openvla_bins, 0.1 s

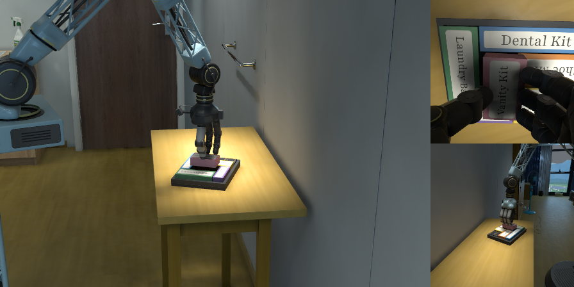R -36 25 2095, 0 95 32, 27 -31 91, 30, tips 0 -23 176, 30 30 178, 0 30 178, -30 30 178. Camera 780, 0 -95 -31

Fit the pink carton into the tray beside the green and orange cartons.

129 128 127 128 128 128 26 128 128 128 128 128 128 128 128 128 128 128 128
